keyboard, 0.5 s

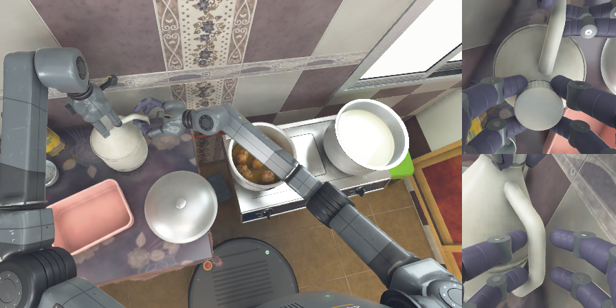R -206 852 417, -87 45 22, 4 -37 93, 22, tips 22 -20 176, 22 21 176, -22 21 176, -22 -22 176. L -300 785 360, 0 100 0, 71 0 -71, 21, tips 23 20 174, 22 -21 175, -22 -19 174, -22 19 175. Camera 1820, 10 94 33, 99 -11 0

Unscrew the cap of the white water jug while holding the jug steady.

R> x8 thumb 0 1 0 index 0 -7 0 middle 0 -7 0 ring 0 -2 0 L> x15 middle 0 0 -1
